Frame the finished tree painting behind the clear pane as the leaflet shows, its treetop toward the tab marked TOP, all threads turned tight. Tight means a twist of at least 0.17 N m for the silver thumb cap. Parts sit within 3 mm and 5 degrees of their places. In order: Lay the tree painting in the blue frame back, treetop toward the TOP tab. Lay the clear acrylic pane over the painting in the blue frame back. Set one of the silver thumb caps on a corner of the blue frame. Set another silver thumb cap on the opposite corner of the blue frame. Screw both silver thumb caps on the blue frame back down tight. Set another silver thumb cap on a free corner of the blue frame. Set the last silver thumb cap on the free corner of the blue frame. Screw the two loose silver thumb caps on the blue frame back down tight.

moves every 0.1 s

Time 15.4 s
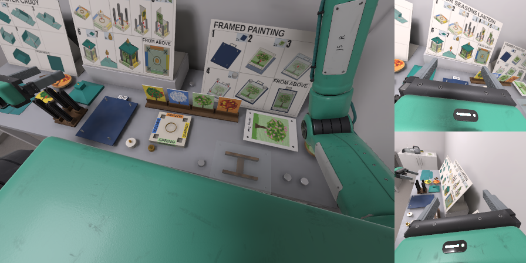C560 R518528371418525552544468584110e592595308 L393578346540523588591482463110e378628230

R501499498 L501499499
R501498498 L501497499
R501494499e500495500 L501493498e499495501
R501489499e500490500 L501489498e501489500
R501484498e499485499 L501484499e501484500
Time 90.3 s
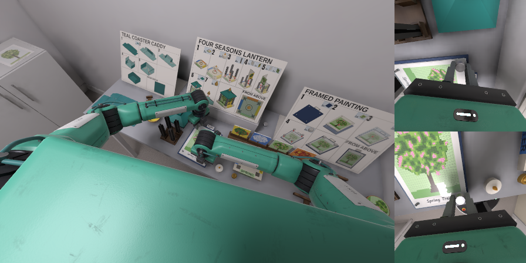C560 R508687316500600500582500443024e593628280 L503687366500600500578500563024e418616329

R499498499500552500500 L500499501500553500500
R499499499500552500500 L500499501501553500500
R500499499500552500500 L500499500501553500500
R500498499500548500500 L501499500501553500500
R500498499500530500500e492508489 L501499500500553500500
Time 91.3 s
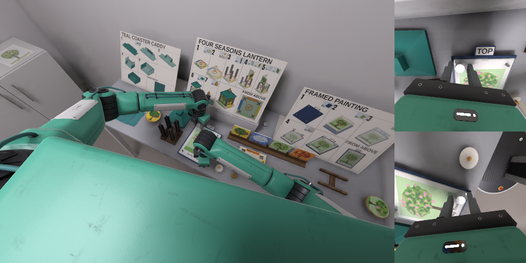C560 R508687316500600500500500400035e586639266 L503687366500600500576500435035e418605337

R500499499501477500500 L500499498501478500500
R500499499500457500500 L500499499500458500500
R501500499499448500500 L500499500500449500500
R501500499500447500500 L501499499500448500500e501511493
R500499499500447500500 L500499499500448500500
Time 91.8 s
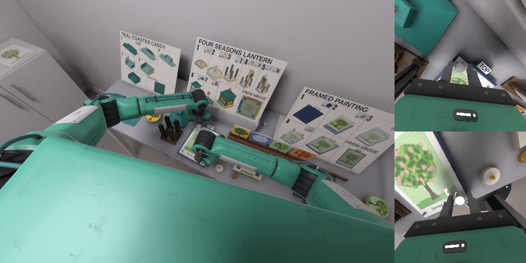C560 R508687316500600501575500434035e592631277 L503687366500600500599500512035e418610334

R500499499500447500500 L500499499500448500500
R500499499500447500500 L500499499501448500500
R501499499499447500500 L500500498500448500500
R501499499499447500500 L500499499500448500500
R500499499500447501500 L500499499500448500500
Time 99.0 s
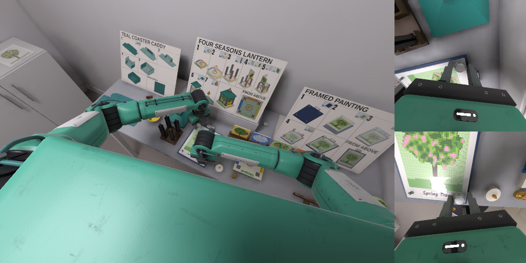C560 R508687316500600500597500477035e594624284 L503687366500600500581500558035e418615330

R500499499500448501500 L500499499500448500500
R500499499500448500500 L500499499500448500500
R500499499500448500500 L501499499500448500500e506512490
R500499499499448500500 L501500499500448500500
R500500499499448500500 L500500499500448500500
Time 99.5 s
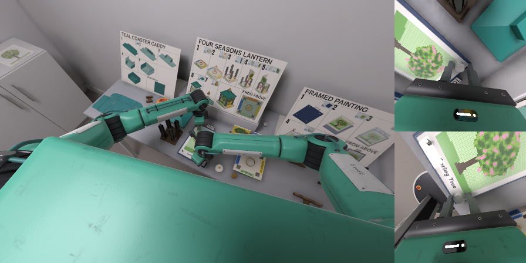C560 R508687316500600500564500577035e596612295 L503687366501600500484500599035e420623324

R500500499500448500500 L500499498500448500500
R501500498500448500500 L500499498500448500500
R501500498500448500500 L500499499500448500500
R501500498500448500500 L501499499500448500500
R501500499499448500500 L501499499500448501500
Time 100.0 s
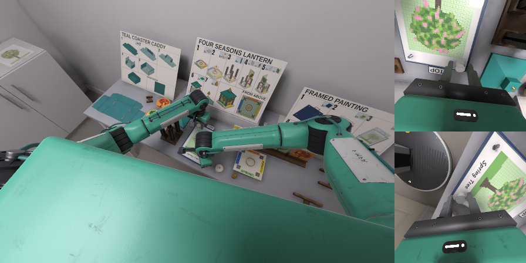C560 R508687316500600500470500595035e594600304 L503687366501600500408501539035e424632315

R502500499499448500500 L500499499500448501500
R501500499500447500500 L500499499501448500500e513513485
R500500498500447500500 L500500499501448500500
R499500498499448500500 L500499499500449500500
R499500497499448500500 L500499499500449500500
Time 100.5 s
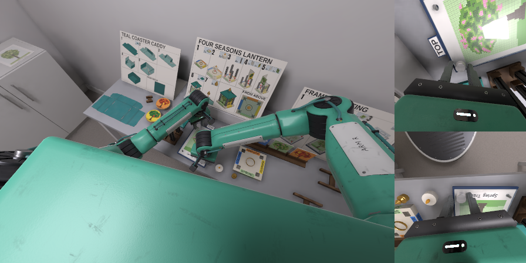C560 R508687316500600500403500525035e589588311 L503687366501600500417500444035e432639305

R500500498500448500500e487479511 L501499499500448500500
R500500499500448500500 L501499498500448500500
R500500499500451500500 L500499499501452501500e521508484
R501500499500470500500 L500499499501470501500
R500500500500490500500 L500499499
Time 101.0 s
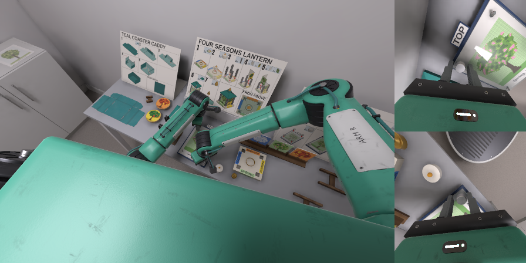C560 R508687316500600500412500452035e583578316 L503687366500600500479500402035e443645296

hold
R500500499500501500465 L500499500500500500465
hold
hold
hold
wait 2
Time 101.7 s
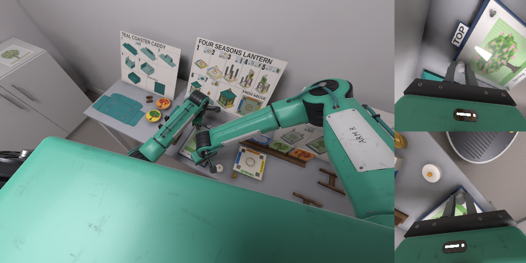C560 R508687316499600500413500451024e583578316 L503687366500600500481500402023e443645296

R501500500500523500500 L500499499500524500500
R501500500500547500500 L500499499501547500500
R500500500500555499500 L500499500501554500500e476487523
R500500500500555499500 L500499499500555500500
R500500500500554500500 L500499499500554500500
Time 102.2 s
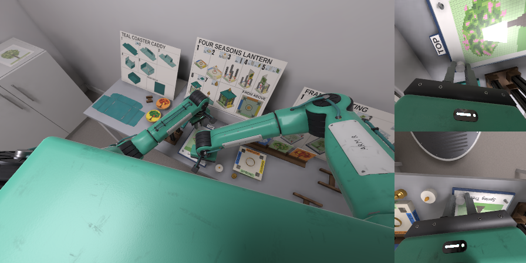C560 R508687316500600500406500535024e588586312 L503687366500600500412500452023e433640304

R501500500500555500500 L500499499500554500500
R501500500500555500500 L501499499500555500500
R501500499500554500500 L501499499500555500500
R500500499500554500500 L500499499500554500500
R500500499500554500500 L500499499500554500500e489482521
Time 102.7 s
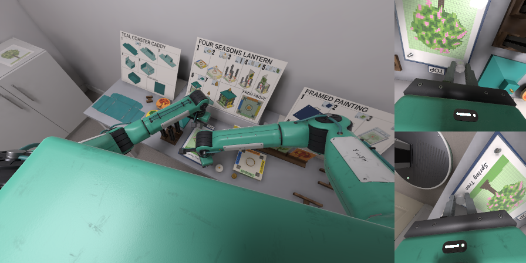C560 R508687316500600500484500599024e594599304 L503687366501600500415500552023e425632314

R500500498500554500500 L500499499500554500500
R500500498500555500500e504520486 L500499499500554500500
R500500498500555500500 L500499499500554500500
R500500498500551500500 L500499499501552500500
R500500498500537500500 L500499499501537500500
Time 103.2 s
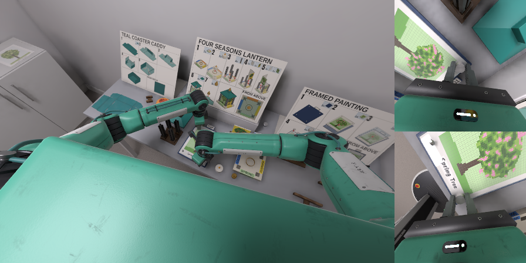C560 R508687316500600500573500568025e596610296 L502687366501600500497500600024e419623324

R500500498500521500500 L500499499500521501500
R500500499500514500500 L500499499500515501500
R500500499500513500500 L500499499500514500500
R500500499500513500500 L500499499500513500500
R499500499500513500500 L500499499500513500500
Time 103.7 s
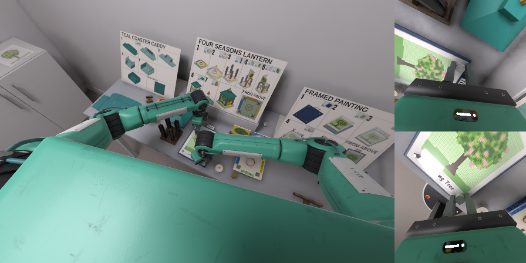C560 R508687316500600500588500548024e596614293 L503687366500600500522500598024e419620326

R500500499500513500500 L500499499500513500500
R500500499500514500500 L500499499500513500500
R500500499500514500500 L500499499500514500500
R500500499501513500500 L501499499500514500500
R500500499501513500500 L501499498500513500500
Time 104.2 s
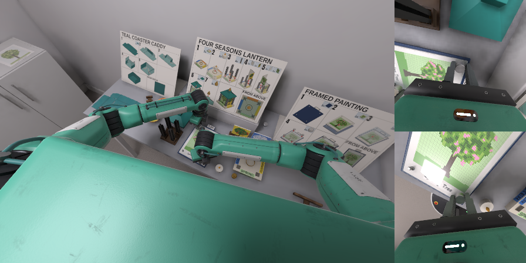C560 R508687316500600500597500522024e596618290 L503687366500600500547500588024e419618328

R501500499500514500500 L500499498500513500500
R501500500500514500500 L500499498500514500500
R501500500500512500500 L500499498500513500500
R501500500500508500500 L500499498500507500500
hold
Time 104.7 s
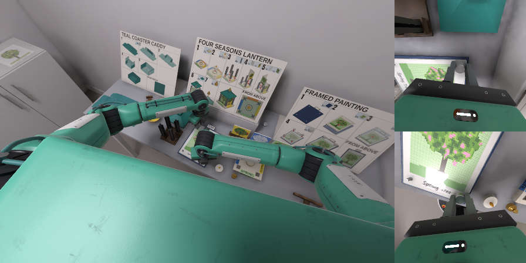C560 R508687316500600500600500503024e595620288 L503687366500600500563500578024e418617329

L500499498500501500500
hold
hold
R501500500501505500500 L500499497500505500500
R501500500501510500500 L500499497500510500500
R501500500500512500500 L500499497500511500500
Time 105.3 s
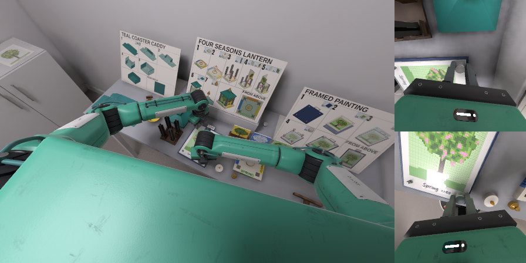C560 R508687316500600500600500496024e595621287 L503687366501600500569499572024e418616329

R501499499500512500500 L500499497500511501500
R501499499500512500500 L500499497500512501500
R501500499500512500500 L501499497500512500500
R501499499500512500500 L500499498499512500500
R500499499500512500500 L500499498499512500500
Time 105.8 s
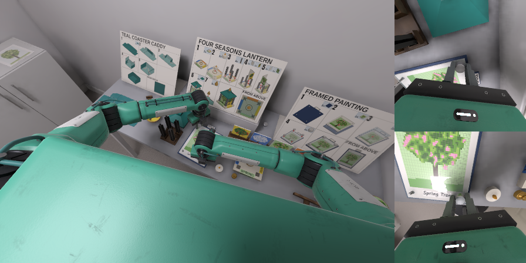C560 R508687316500600500597500474024e595624284 L503687366500600500583500556024e418614331

R500499499500512500500 L500499498500512500500
R501499499500511500500 L500499498501511500500
R501499499500507500500 L500499498500507500500
hold
hold
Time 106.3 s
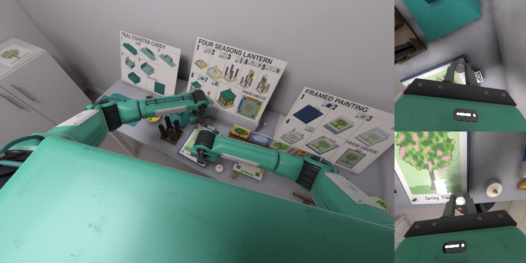C560 R508687316499600500592500461024e594626282 L503687366501600500590499544024e418613331

R500499499500506500500 L500499499500505500500
R500499499500510500500 L500499499500510500500
R500499499500511500500 L500499499500512500500
R500499499500512500500 L500499499501512501500
R500499499501512500500 L500499499501512501500
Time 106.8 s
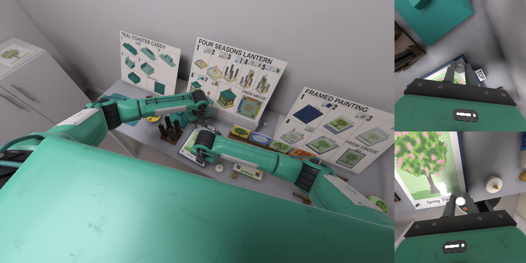C560 R508687316499600500584500446025e593628280 L503687366500600500596500529024e418612332

R501499498501512499500 L500499499500512500500
R501499498500512500500 L500499499500512500500
R500499499500511500500 L499499499500512500500
R500499499500511500500 L499499499500512500500
R500499498500511500500 L499499499500511500500e501494504
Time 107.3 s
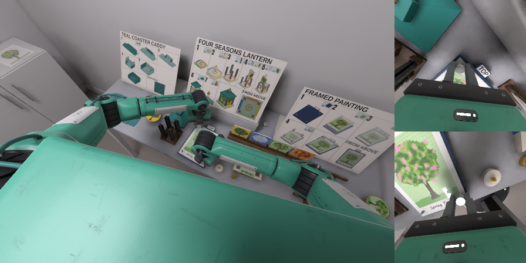C560 R508687316500600500572500431024e592631277 L503687366500600500600500509024e418611333

R500499499500507500500
L499499499500502500500
hold
hold
L500499499500503500500
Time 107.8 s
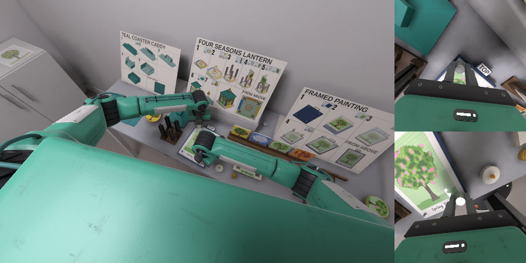C560 R508687316500600500567500425024e592631276 L503688366501600500600499501024e418610334

L500499499500506500500
L500499499500507500500
L500499499500507500500
L499499499500507500500
L499499498501507500500
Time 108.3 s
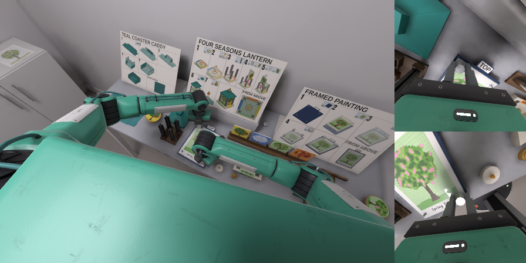C560 R508687316500600500567500425024e592631276 L503688366501600500599499489024e418609335

L500499498501507501500
L500499498500507501500
L500499498500507500500
L500499499500508500500
L500499499500508500500
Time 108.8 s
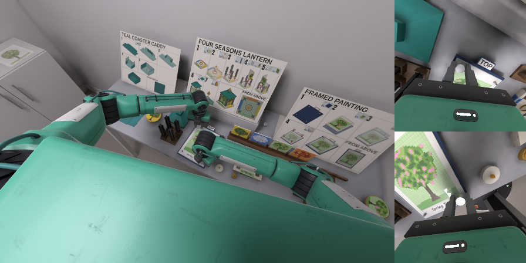C560 R508687316500600500567500425024e592631276 L503688366501600501597500478024e418608335

L500499499500507500500
L500499498500507500500
L500499498500508500500
L500499498500508500500
L500499499500507500500
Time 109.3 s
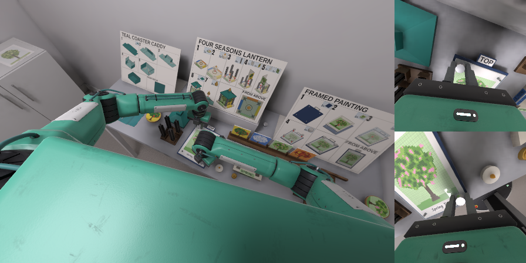C560 R508687316500600500567500425024e592631276 L503688365501600500593499464024e418607336

hold
L500499499500502500500
hold
hold
R501499499500500500518 L500499499500500500518
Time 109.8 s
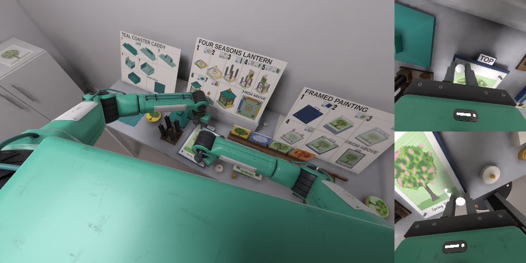C560 R508687316500600500566500425024e592631276 L503688365501600500592499461024e418607336

hold
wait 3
R500500499
hold
hold
R498499497500503500490 L500499499500503500490
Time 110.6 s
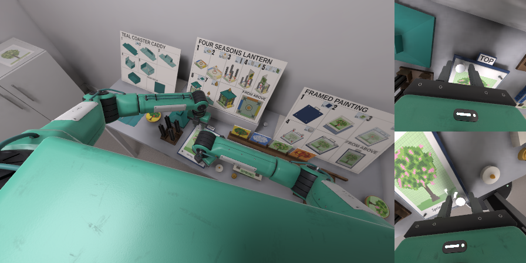C560 R508687316500600500566500425042e592631276 L503688365501600500592499461042e418607336

R496499496500506500460 L500499498500506500460
R497499497500504500464 L500499498500504500468
hold
hold
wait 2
R500499498500501500500 L500499499500501500500
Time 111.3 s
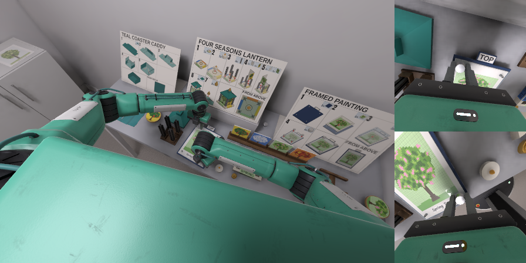C560 R507687315500600500562500422024e591632276 L503688365501600500590499456024e418606336

R500499498500502500500 L500499499500502500500
hold
hold
R501499499500502500500 L500499499501502500500
R501499499500503500500 L500499499501504500500
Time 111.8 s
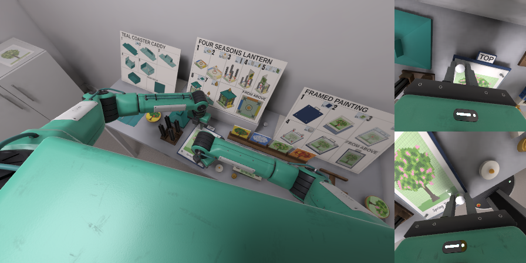C560 R507687315500600500561500420024e591633275 L503688365501600500588499453024e418606336

R501499499500504500500 L500499499500504501500
R501499499500504500500 L500499499500503501500
L500499499500503500500
hold
hold
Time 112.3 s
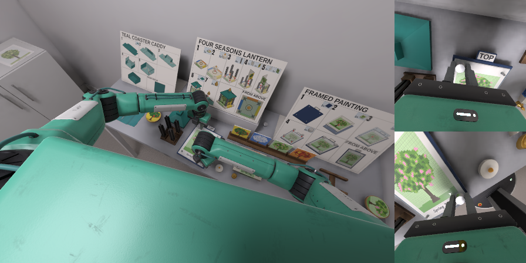C560 R507687315500600500558500419024e590633275 L503688365501600500587500450024e418606336

R501499499500501500521 L500499499500500500521
hold
hold
hold
R500498499 L500498498
R500493499 L500493498
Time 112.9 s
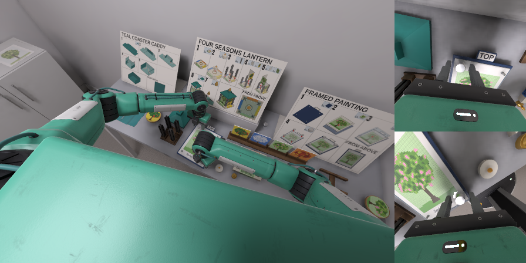C560 R507687315500600500557500418045e591633275 L503687365501600500587499450045e418606336

R500485499e502495507 L501485499500499500500
R500474499501494500500 L501472499500493500500
R500465499501487500500 L500462499500486500500
R500459498500481500500 L500457500500478500500
R502457499500475499500e509471530 L500457498501471500500
